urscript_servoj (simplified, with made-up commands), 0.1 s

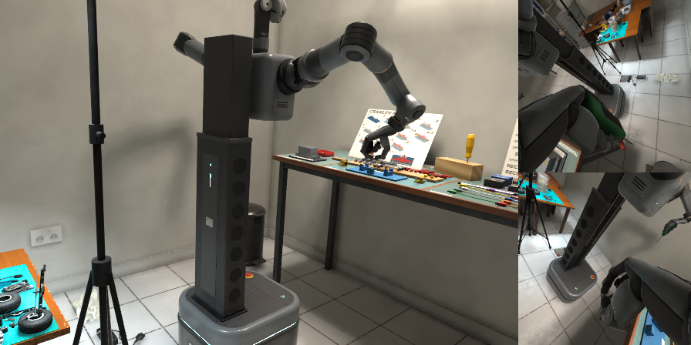R joints 86 130 -114 126 131 -76 -115, 249 -426 908, 0 1 -100, -34 94 1, 0, tips 17 35 107, 25 53 109, 6 45 65, -13 42 58. L joints 65 136 -86 105 -56 96 24, 264 516 1051, 18 17 -97, 70 67 24, 36, tips 17 -18 123, 26 -70 124, 6 -70 125, -16 -87 121. Torso joints 649. Base. Camera -980 -1182 1135, 65 73 -21, 75 -66 5
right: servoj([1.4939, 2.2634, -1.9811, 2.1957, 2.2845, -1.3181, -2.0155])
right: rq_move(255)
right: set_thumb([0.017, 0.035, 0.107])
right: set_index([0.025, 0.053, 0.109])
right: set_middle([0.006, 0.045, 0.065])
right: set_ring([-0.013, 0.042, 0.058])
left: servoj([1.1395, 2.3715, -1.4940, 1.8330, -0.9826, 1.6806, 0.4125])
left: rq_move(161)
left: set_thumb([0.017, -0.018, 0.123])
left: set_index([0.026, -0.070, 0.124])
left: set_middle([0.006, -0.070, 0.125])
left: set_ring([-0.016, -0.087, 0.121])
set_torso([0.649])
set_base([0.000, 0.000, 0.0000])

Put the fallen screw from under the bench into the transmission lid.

right: servoj([1.5017, 2.2521, -2.0036, 2.1874, 2.2793, -1.3061, -2.0221])
right: set_thumb([0.017, 0.038, 0.105])
right: set_index([0.025, 0.050, 0.108])
left: servoj([1.1306, 2.3695, -1.4977, 1.8385, -0.9822, 1.6658, 0.4122])
left: rq_move(201)
left: set_thumb([0.022, -0.055, 0.111])
left: set_index([0.024, -0.046, 0.116])
left: set_middle([0.006, -0.055, 0.119])
set_torso([0.662])
set_base([0.000, 0.000, -0.0001])
